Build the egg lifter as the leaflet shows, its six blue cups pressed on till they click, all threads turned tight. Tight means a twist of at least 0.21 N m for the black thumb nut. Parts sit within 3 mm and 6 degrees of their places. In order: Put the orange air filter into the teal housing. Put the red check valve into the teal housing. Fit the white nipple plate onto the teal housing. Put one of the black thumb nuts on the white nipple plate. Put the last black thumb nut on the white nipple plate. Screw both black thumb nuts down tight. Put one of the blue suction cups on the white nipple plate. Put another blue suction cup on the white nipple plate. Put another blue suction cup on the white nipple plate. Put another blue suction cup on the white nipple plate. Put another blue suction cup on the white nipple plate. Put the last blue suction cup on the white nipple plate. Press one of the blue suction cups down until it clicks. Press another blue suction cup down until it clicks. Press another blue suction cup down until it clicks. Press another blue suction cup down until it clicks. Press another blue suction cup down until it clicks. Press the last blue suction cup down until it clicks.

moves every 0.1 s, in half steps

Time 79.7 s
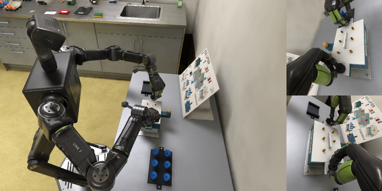C544 R511703407500600501557500582018t516530624i524563625m506564625r490543556l478542551e466661317 L522703460504600500454502589000t514455620i523434627m506445622r490457556l478458551e452672527

hold
hold
Lt503492497i499512497m500504499
L497498502500500500500
Lm500505499
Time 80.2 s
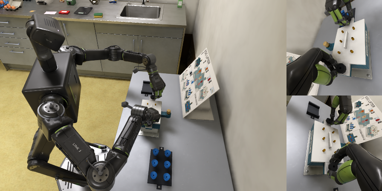C544 R511703407500600501557500582018t516530624i523563625m506564625r490543556l478542551e466661317 L523703460504600500453502588000t515453620i524441626m506446623r490457556l478458551e453672526

L494498501t502492497i498512496m500505498
Rt499519494 Lm500506498
Rt499518494i499490497 Lt502492497i498512496
Rt500509498i500495499m500495498 Lt501496498i499509497m500502499r500500501l500500501
Rt501500500i500501500m500501500 Lt500510502i500497499m500492501r500500503
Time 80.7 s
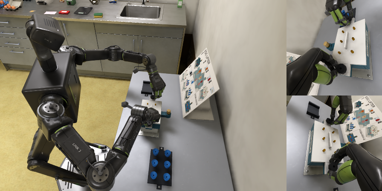C544 R511703407500600501557500582019t515529624i524563626m506565626r490543556l478542551e466661317 L523703460504600500453502588000t515453620i524442626m506446623r490457557l478458551e453672526

Rt501498500i499503500m500502500 Lt500524504i501486500m500481502r500502507l501502505
Rt500496500i499504500m500504500 Lt500528504i501484500m500480502r500502508l501502507
Rt500489500i500511500m500510500r500499502l500499502 Lt500525502i500484500
Rt499491500m500511499r500499504l500499503 Lt500510500i499494499r500501503l500501504
Rm500506499r501497505l501498506 Lt500502500i499499500
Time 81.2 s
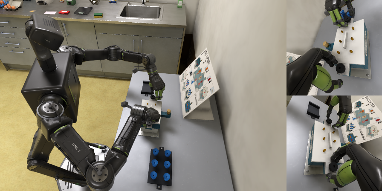C544 R511703407500600500557500582041t515519624i524575626m506576625r490541559l478541553e466661317 L522703460504600500453502588044t515483624i524424625m506425625r490460565l479461559e453672526

Rm500501500r500499506l501500504 Lr500500501
Rl500500502
Rr500501503l500500502
R496492500r500500502 L495492498500502500500
R498486501r500500502 L488484500499504503500
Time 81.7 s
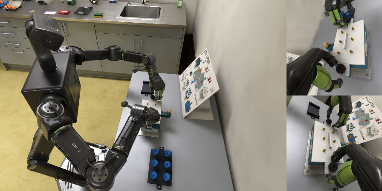C544 R510703407500600500557500582042t515518624i524576626m506576626r490540565l478540558e466661317 L522703460503600500454502589042t515482624i524425626m506425625r490460566l479461560e453671526

R500480500l501500501 L485480497
R498476501 L484478495
R497480499l500500501 L480482493
Rl500499501 L476492493
L481498495
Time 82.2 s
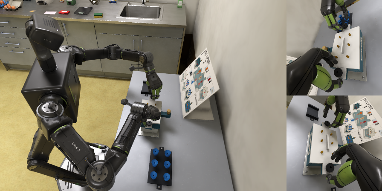C544 R511699407500600500557500582042t515518624i524576626m506576626r490540566l478539559e467659317 L517699458503600500455501589042t515482624i524425626m506425625r490460566l479461560e452670528

R498498501
hold
hold
R498498501t500501500i500498500m500498500 L498500501t500499500i500502500m500501500
R498506501t500503500 L503506501502500503500t500497500m500502500
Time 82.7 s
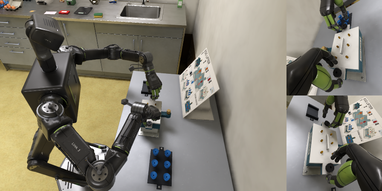C544 R511699407500600500557500582041t515519624i524575626m506575626r490540566l478539559e467659317 L517699458502600500454501589041t515482624i524426626m506425625r490460566l479461560e452671528

R500514500t501510499i499494499m500495499r500500498l501501499 L508514502501500506500t500490499i500505499m500505499r500500498l500499498
R500516500t500503500i500497500m500498500r500499500l501500500 L505514502t500496500i500502500m500502500r499500500l500499500
R498512501t500499500i500500499r500500501 L501514502t500501500i500499500r500500501
R497508502i500502500m500501500r500500501l500500501 L498510501i500498500r500500501l501500501
R497506502499500498500 L496506500i500499500m500499500
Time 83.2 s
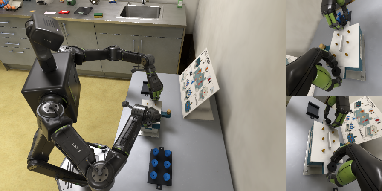C544 R511703407500600500557500582036t515521624i524573625m506572625r490540566l479539560e467661317 L518703458500600500454500589036t515479624i524427625m506428625r490460566l479460560e453672526

L496502500
hold
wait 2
R498498501500496500500 L498500501500496500500t500499500
R498498501500490500500t500506500i500498500m500497500r500500499l500500499 L498500501500490500500t500494499i500503499m500503499r500500499l500500499
R498498501500482500500t500500501i500501500m500500501r500501500l501500500 L498500501500482500500t501486497i499506499m500506498r500500497l500500497
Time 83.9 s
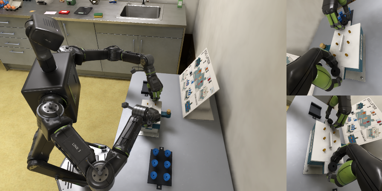C544 R511703407500600500554500584035t515522624i523573625m506572625r490540566l479539560e467661318 L518704458500600500451500587035t515478624i524428625m506428625r490460566l479461559e452672527

R498498501500470500500t500508499i500496500m500496499r500500499l500500499 L498498501500470500500t501480495i499509498m500510497
R497498499500454500500t500499500i500499500m500501500r500500501l500500501 L497498502502454499500t500505501i500499501m500499501r500500501l500501501
R499498498500438500500m500501500 L497498499502440499500t500509502i501495502l500500502
R499498498500426500500m500501500 L499498498500428500500t500510502m500495502l500500502
R499498498500420500500t500504500i500496500m500495500 L497500499500424500500t500498501i500503501m500504501
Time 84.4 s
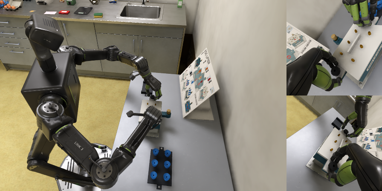C544 R511703407500600500508500600033t515523624i523571625m506572625r490540567l479539560e470662321 L518703458499600500417499555033t515478624i524430626m506429625r490460566l479461559e450673528

R498498501500430500500t500504500m500495500 L497502499500432500500t500494500i500505500m500505500
R499498503500444500500t500504500i500496500m500495500l500500499 L498502501502446499500t500493500i500507500m500506500
R498496501500464500500t500504500i500496500m500495500 L497502504502464499500t500494500i500501500m500506500
R497498499500480500500i500496500m500495500e511496515 L497500502500480500500t500497500m500501500
R496498500499494498500t500499500i501500500m500499500 L497500502501496502500t501492498i499505499m500504498r500500499l500500499
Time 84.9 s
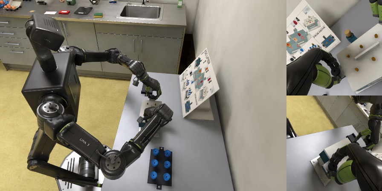C544 R511703407500600500463500593022t515528625i524566626m506565626r490540567l478539559e475663329 L518704458500600500401500514023t515472625i524434626m507433626r490460566l479461559e453675524

R496498500499508498500t500507498i500497499m500497498r500500498 L496500500501508502500t502484495i499510497m499508496r500500497l500500497
R497498499500522500500t501516496i499493498m500493497r500500497l501500497 L497500499500520500500t502479492i498512496m499512494l501500497e497490511
R497498499500534500500t502521493i498490497m500490496r500500497 L497498499500534500500t502480493m499512495r500500497
R498498501500550500500r500500497 L496498500501552502500t501479493m500511496r500500497l501499498
R498498501500566500500t503520493i498490497m499489496r500500497l501501498 L495498498501568502500l501499498
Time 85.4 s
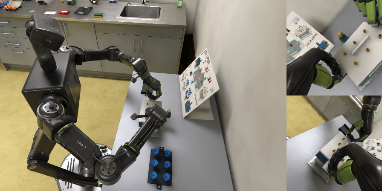C544 R511704407500600500488500599019t515530624i524565625m507564625r490540563l479539557e472663324 L519704459500600501408500538022t520471624i522433626m506435625r490460562l479460556e451673528

R497498502499578498500r500500497l501501498 L495498498498580501500t497479493r500500497l500500498
R497496502499584498500r500500497l500500498e479482471 L493498495498588501500t494479493i500515496l500500498
R497496502500586500500i499490497r500500497l500500498e486496483 L491498491498590501500r500499497l500500498
R497498502502584499500e495516498 L488498491499592503500
R497498499502586499500t502521493m500492497r500501497l500501498 L485498490499594503500t484481494m500503498r500499498l500499498
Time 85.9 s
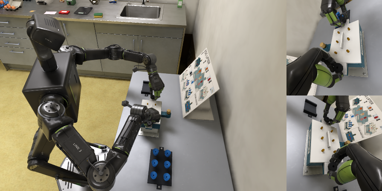C544 R511704407500600500567500574019t515529624i524563625m506562625r490540559l479540553e466662318 L521704460501600501465499594014t520465623i518428627m506444622r490459558l479460553e453670526

R497498499500590500500 L481498486497598504500
R496498500497594499500 L472498486500602504500t499487495i504520495m500501500r499499499
R496496500499586498500t501522493i499492498r499501499l500501499 L466498489501596506500t500492497r499499499l500499499
R491494500500488500500 L488494502500488500500r500499499
L486494508499476498500t500497499i505513496m500500501r500499499 B500500500
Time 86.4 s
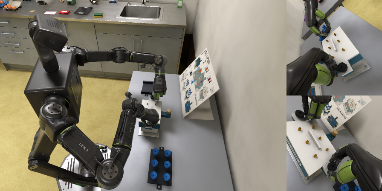C544 R511703406499600501590500543018t517530624i524565625m506563625r490542556l478542551e470665323 L524704458505600500503499600000t517452619i522442624m506445622r490458556l478458551e461668516

Rm500494497r500502499 Lt500496499i502509497m500502500
Rt500518494i498487496m500489495 Li500510497
L492498507
L497498502500500500500m500502499
Lt501495499i499511497m500504499
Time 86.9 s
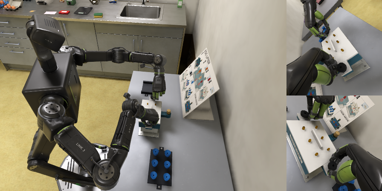C544 R511703407500600500590500544019t516531624i525565625m506564625r490543556l478542551e469665322 L524703457506600499510500599000t517452619i523442625m506446622r490457556l478458551e461668515

hold
Lt501494498i499511497m500504499
L497498502500500500500t501493497i499512496m500505498
hold
Lm500505498
hold
Lt500492497
Rt500510497i499494498m500495498 Lt500496498i498508497m499502499r500500501l500500501
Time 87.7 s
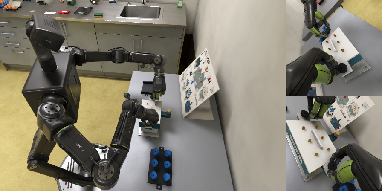C544 R511703407499600500590501544019t516531624i525565625m506564625r490543556l478542551e469665322 L524703457506600499510500599000t517451620i524444625m506448623r490457556l478458551e462668515

Rt500501500i500500501m500499500 Lt498510502i500497500m500491502r500500503l500500503
Rt500498500i500502500m500502500 Lt498525504i502485501m500480503r500502508l501502506
Rt500496500i500504500m500504500 Lt498529504i502483500m500479502r500501506
Rt500490499i500510499m500510499r500499502l500499501 Li501482500m500486501r500501503l500501503
Rt500490500i499509500m500511500r500496503l500500503 Li499487499r500500502l500500502
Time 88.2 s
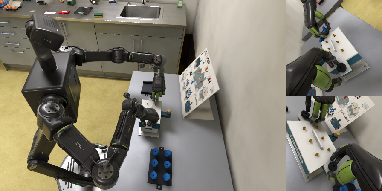C544 R511703407499600500590501544030t516525624i525571626m506569625r490543556l478542551e469665322 L523703458506600499510500599036t515479624i525427625m506427625r490459563l479460557e461668515

Rt499493500i499505500m500507500r500499505l500499503 Li498496500r500500502
Rm500502500r500499503l501498506 Li499501500r500500502l500500502
Ri500499500m500499500r500501505 Li500503500r500500502
Lr500501501
R497494502r500501503l500500502 L495492503i500501500r500501501l501501501
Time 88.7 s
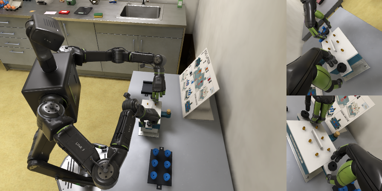C544 R511703407499600500590501544042t515518624i524575626m506575625r490541564l479539558e469665322 L523703457506600499510500599042t515482624i524424625m506425625r490460566l478460559e462668515

R497486502r500500502 L493486508501502502500
R498480501 L487480510502504503500
R499476503r500499501 L482478505501502502500
R499480503r500499501 L477482504
R499490503 L471490505
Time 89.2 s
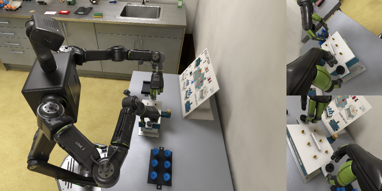C544 R511699407499600500590501544042t515518624i524575626m506575625r490540566l478539559e470663322 L519699459505600500512499599042t515482624i524425625m506425625r490460566l479461560e461667517

L475498505
hold
hold
hold
R498508501499500498500t500503500i500498500m500499500 L503506496500500504500t500498500i500501500m500501500
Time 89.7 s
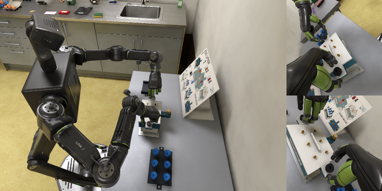C544 R511699407499600500590500544042t515518624i524575626m506575625r490540566l478539559e470663322 L517699459504600500512500599042t515482624i524425625m506425625r490460566l479461560e459668519

R497516499t501509499i499495499m500496499r500500498l501500499 L505516493500500509500t501491499i499504500m500505499r500499498l500500498
R497518499t500504500i500497500m500498500r499500500l501500500 L503518494499500507500t501497500i500501500m500502500r500500499l500500499
R497514499t500510498i499494499m500494499r500500498l500500499 L499514498t501490498i500506499m500506498r500500498l500500498
R498510501t499497501i500501501m500500501r500500501l500500501 L497510502t500503500i501500500m500499500r500500501l500500501
R498506501 L497506502t499504501
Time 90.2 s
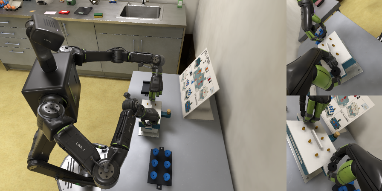C544 R511703407500600500590500544031t515525624i523571626m506571625r490540565l479539559e470665322 L518704458500600500512500599031t516476623i524429625m506429624r490460565l479461559e460669516

Rt500493501i501503500
Rt500497500m500501500 Li500499501
hold
Li499498501
Rt500502500m500499500 Lt500498500i499500500
R498498501502494499500t501506499i499498500m500497499r500500499l500500499 L498502501500494500500m500501501
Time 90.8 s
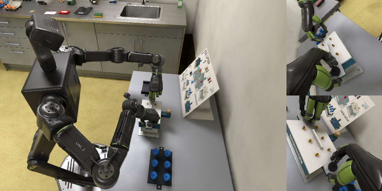C544 R511704407500600500589500545036t515521624i524572625m506572625r490540566l479539560e470665322 L518703458500600499511501599036t515479624i523429625m506428625r490460566l479461559e460669516

R498498501502488499500t500501500i500501500m500499500r500500501l501500500 L498502501500488500500
R497498499500478500500i500499500r500500501 L498500501502476499500i500499500m500501500
R497498499500466500500 L498500501502464499500
R498498501500446500500 L498500501500444500500i501499500
R498498501500430500500e492482486 L498500501500426500500e469504543
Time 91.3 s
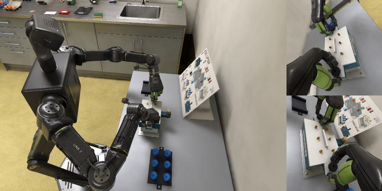C544 R511704407500600500573500568034t515522624i524571625m506572625r490540567l479539560e467664319 L518704458499600500482500598034t515478624i524429625m506429625r490460566l479461559e456671522

R499498498500422500500 L497500502500418500500
R496498500500418500500 L497500502502414499500e474518524
R498498501500414500500 L498500501502410499500
R498498501502408499500t500501500m500499500 L498500501500406500500t500499500i500500501m500501500
R498496501502416499500t500505500i500496500m500495500 L500500500499414498500t500495500i500504500m500505500
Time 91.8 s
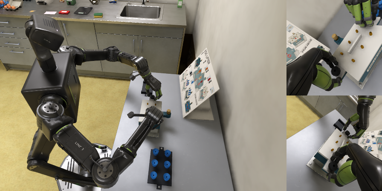C544 R511704407500600500495500600033t515523624i524571625m506571625r490540567l479539560e470663322 L518703458499600500411500546033t515477624i524429626m506429625r490460566l479461559e451674528

R498498501500430500500e530502541 L499500498499430498500t500495500i499505500
R498496501500450500500t500505500i500496500m500495500 L497500499502448499500t500495500i499506500m500505500
R498496501500468500500t500504500i500496500m500495500 L496498500503468501500t500495500i500505500m500505500
Rt500504500i500496500m500495500 L496496500500486500500t501500500i500505500m500505500
R496498500499502498500t500499500i500496500m500501500 L497498499500502500500t501498499i500501499m500501499
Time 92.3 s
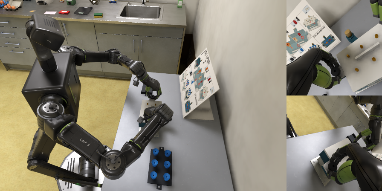C544 R511703407500600500463500593022t515528625i524565625m506565626r490540567l479539560e475663329 L519704458500600500401500514023t515473625i524436626m506435626r490460566l479461559e453676524

R496498500499516498500t500505498i499498499m500497498r500500499 L497498499500516500500t501490497i499504498m500505497r500500499l500500499
R497500499500528500500t501514496i499495498m500493497r500500497l500500498 L496498500500528500500t502481494i499508497m500508496r500500497l501500497
R497498499500544500500t502519494i499493497m500491496l500500497 L496498500500544500500t502478493i498511497m500511496
R497498499500562500500t502515496i499495498m500493497r500500497 L497498499500562500500m500510496r500500497l501499497
R498498501500574500500i499495499r500500497l501500497e475484464 L496498497500576500500r500500497l501500498
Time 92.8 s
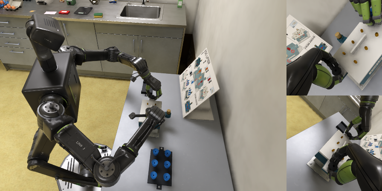C544 R511704407500600500496500600020t515529624i524564624m506564625r490540563l479539557e471663323 L519704459500600500411500545023t522472624i523433626m506436625r490460563l479461556e451674527

R498498501500582500500r500500497 L495498496498584501500t496478493l500500498
R496498500500586500500t502514496r500500497l501501498 L494498497498588501500r500500497l500500498
R497498502500584500500t502515496i499494499m499493498r500500497l500500498e489518492 L492498493500590500500
R497498502500584500500t502518495i499492498m499491497l500500498 L488500491499592503500r500499497l500499498
R496498500502590499500t503521493r500501497l500500498 L482500487500596504500m500501500l500499498
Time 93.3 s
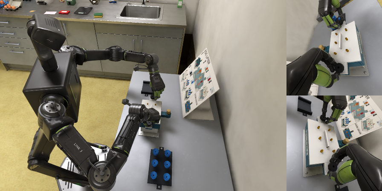C544 R511704407499600500574501567019t515528624i524563625m506562624r490540559l479540553e467663318 L522704460502600500475500597009t516461621i518429626m506444621r490459558l479460553e454671525

R496498500499592498500t503522493l500501498 L474500487500600504500t501487495i503519495m500501500
R496498500499582498500 L468500488501590506500t501491497m500501500r499499498l500499499
R491494500500484500500r499501499l500501499 L488494502500484500500i505516496l500499499
R491494500499452498500 Li505513497m500500501r500499499
Lt500496499i502510497m500503500r500498499
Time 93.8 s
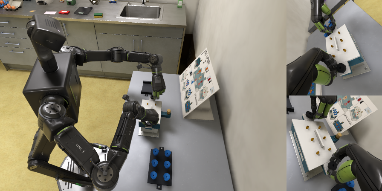C544 R511703406500600501586499552019t518531624i524566626m506564625r490541557l478541551e468664320 L523703459505600500492501600000t515452619i522440625m506445622r490458556l478458551e458670520

Rt499517494i498488496m500490496r500502499l500501499 Li500511497
hold
L497498502500500500500
hold
Lt501494498i499511496m500505499
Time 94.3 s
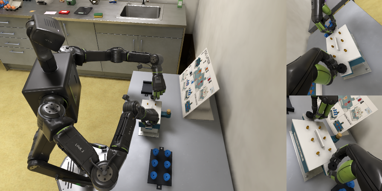C544 R511704407501600501585499552019t516531624i523565625m506563625r490543556l478542550e468665320 L523703458505600499492501600000t516451619i523442625m506446622r490457556l478458551e458670519

hold
Lt501494498i498511496m500505498
L497498502500500500500i498512496m500505498
Rt499518494m500491496 Lt501494497
Lt501493497m500505498
Li498511496m499506498
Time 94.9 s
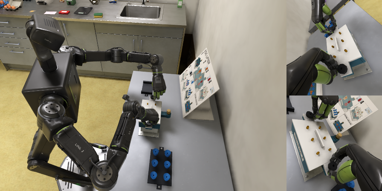C544 R511704407500600501585499552019t515531624i523565625m506564625r490543556l478542550e468665320 L524703458505600499493502600000t517451620i524444625m506447623r490457556l478458551e459670519

L497498502500500500500
Lt501492497
hold
Lt501492496
Rt500516495i499491498m500492497
Rt500507498i500496499m500497499 Lt500499498i499505498m500499499r500501502l500500501
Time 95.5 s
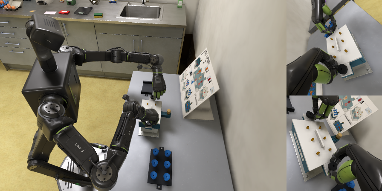C544 R511704407500600501585499552019t515530624i524565625m506564625r490543556l478542550e468665320 L524703457506600499493502600000t517451620i524444625m505449623r490457556l478458551e459671518

Rt500499500i500501500m500501500 Lt499516503i501492501m501487502r500502504l500501503
Rt500497500i500503500m500503500 Lt498529504i502482501m501480503r500502508l500501505
Rt500496500i500505500m500504500 Lt498530504i502481500m501479502r500501505l501502506
Rt500489500i500510500m500510500r500498504l500499503 Lt499521502i500487500
Rt500491500i500507500m501510499r500499503 Lt500508501i499495500r500500502l501501503
